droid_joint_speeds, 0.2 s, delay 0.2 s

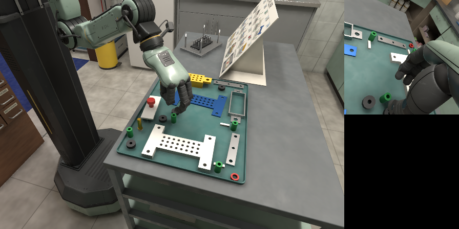R joints 15 0 117 -9 -82 13, 544 -135 971, 0 1 -100, 87 -50 0, 43, tips 20 25 149, 31 87 150, 8 87 150, -13 48 79. Torso joints 768. Camera 703 -604 1370, -24 70 -68, 94 34 1

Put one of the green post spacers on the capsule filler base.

[0.00, -0.05, -0.15, -0.01, 0.21, 0.04, 0.70, 0.000, 0.022, 0.000, 0.000, -0.025, 0.000, 0.000, -0.025, 0.000, 0.000, 0.000, 0.000, 0.000]
